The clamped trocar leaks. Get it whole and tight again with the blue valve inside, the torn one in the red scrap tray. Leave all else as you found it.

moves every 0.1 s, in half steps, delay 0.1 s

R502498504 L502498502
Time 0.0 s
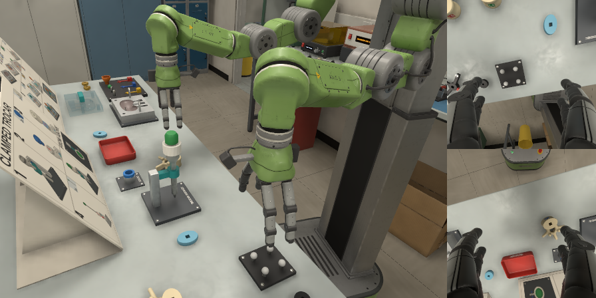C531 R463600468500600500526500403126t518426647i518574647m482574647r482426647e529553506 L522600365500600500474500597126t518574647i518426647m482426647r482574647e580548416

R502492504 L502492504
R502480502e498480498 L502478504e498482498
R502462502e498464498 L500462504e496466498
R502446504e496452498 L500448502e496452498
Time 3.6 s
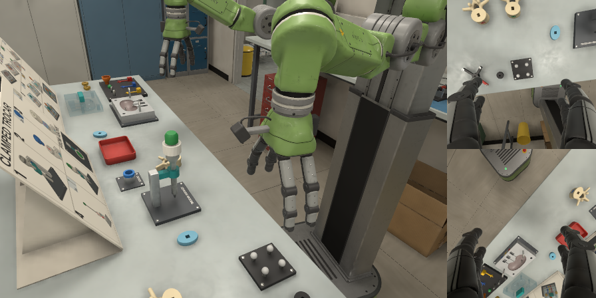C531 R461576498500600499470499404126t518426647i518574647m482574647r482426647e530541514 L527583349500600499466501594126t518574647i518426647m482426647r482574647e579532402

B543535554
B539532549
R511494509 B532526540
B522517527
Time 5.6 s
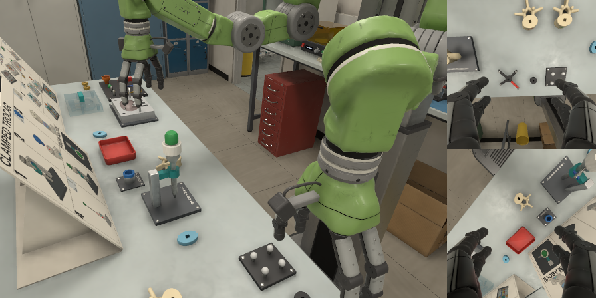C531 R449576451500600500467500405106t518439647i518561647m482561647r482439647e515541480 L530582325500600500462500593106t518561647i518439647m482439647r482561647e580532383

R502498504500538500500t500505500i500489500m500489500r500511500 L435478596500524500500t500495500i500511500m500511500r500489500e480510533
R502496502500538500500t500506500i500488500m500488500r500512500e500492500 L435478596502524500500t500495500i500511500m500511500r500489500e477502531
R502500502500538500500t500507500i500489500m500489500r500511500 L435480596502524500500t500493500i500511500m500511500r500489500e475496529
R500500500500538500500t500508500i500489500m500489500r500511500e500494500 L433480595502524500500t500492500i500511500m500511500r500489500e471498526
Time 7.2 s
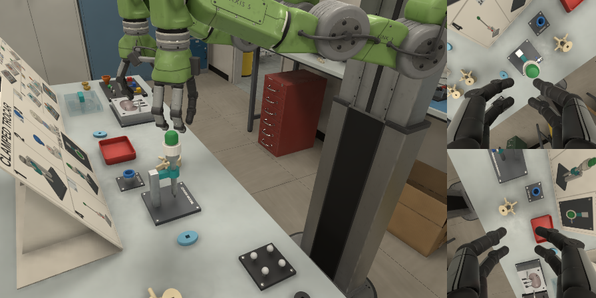C531 R448576451500600500401500484048t518468646i518532647m482532647r482468647e515541480 L475572402501600500531500595030t518525646i518478645m482478645r482522645e551525408

R504498500500510500500 L481512528500518502500
L493512513500512502500i500496501m500496501r500503501
L500508502
hold
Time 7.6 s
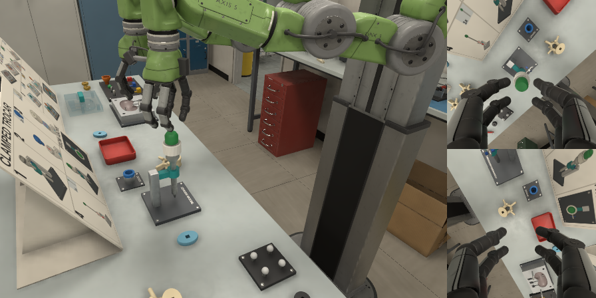C531 R449576451500600500401500486048t518468646i518532647m482532647r482468647e515541480 L473574405500600500538500593038t518527646i518473646m482473646r482527646e549526410

hold
hold
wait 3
R506496499 L506498499
hold
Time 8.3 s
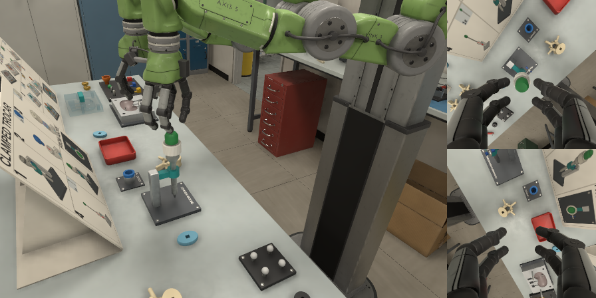C531 R449576451500600500401500486048t518468646i518532647m482532647r482468647e515541480 L473574405500600500538500593038t518527646i518473647m482473647r482527647e549526410

R506496499
hold
hold
L508514497t500498500i500503500m500503500r500497500
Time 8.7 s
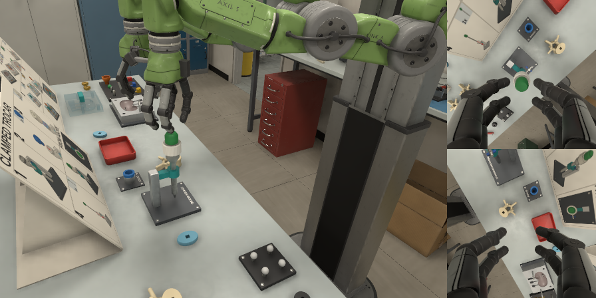C531 R449576451500600500401500486048t518468646i518532647m482532647r482468647e515541480 L473574405500600500538500593038t518527646i518473647m482473647r482527647e549526410

L512532497t500496500i500505500m500505500r500495500
L510542497500502500500t500496500r500495500
L506538497t500496500i500505500m500505500r500495500
L504526500t500496500i500505500m500505500r500495500
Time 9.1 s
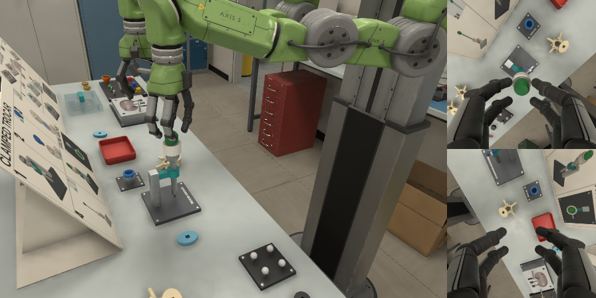C531 R449576451500600500401500486048t518468646i518532647m482532647r482468647e515541480 L474581404500600500538500592029t518523646i518478647m482478647r482522647e550530409

L504516500t500496500i500505500m500505500r500495500
Lt500496500i500505500m500505500r500495500
Lt500496500i500505500m500505500r500495500
Lt500496500i500505500m500505500r500495500
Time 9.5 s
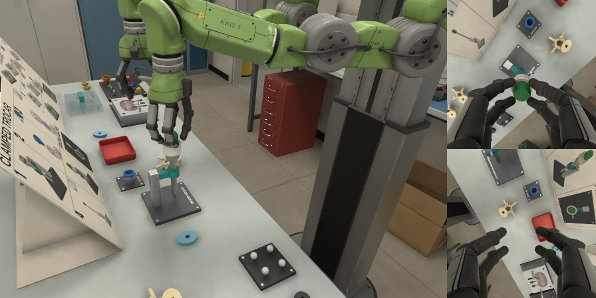C531 R449576451500600500401500486048t518468646i518532647m482532647r482468647e515541480 L474584404500600500538500592018t518517646i518484647m482484647r482516647e551532409

Lt500496500i500505500m500505500r500495500
Lt500496500i500505500m500505500r500495500
Lt500496500i500505500m500505500r500495500
Lt500501500i500500499m500505500r500495500
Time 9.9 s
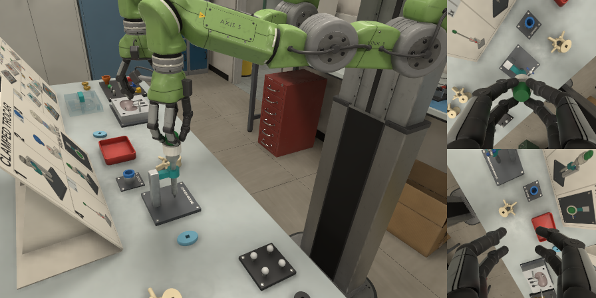C531 R449576451500600500401500486048t518468646i518532647m482532647r482468647e515541480 L474584404500600500538500592009t518513647i518488647m482489647r482511647e551532409

Li500499500m500505500r500499500
Lm500506500
Lt500495499i500507498m500505497r500494497
Lt500491497i500512495m500509495r500489495
